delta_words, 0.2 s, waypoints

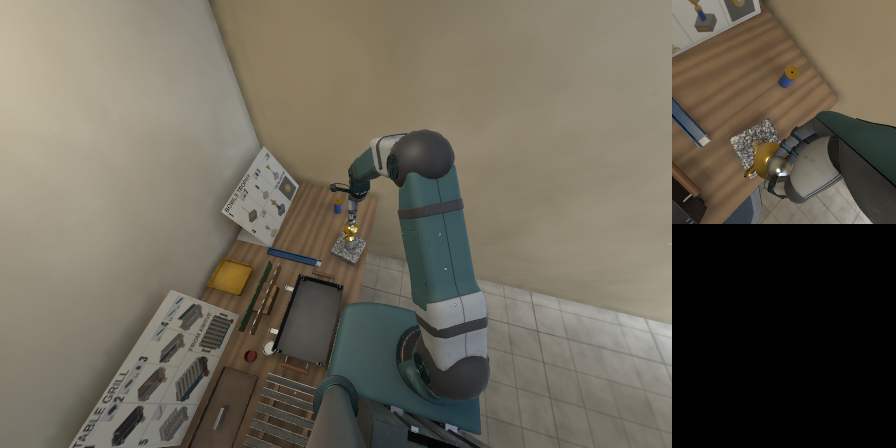R 59 749 477, -9 79 -60, 12 61 78, 23, tips 15 27 124, 22 66 125, 4 66 125. Camera 1026, 0 85 52, 100 0 0

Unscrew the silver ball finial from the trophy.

R left 3 up 1 ccw 30 close 14t502518495i499488496m501495498
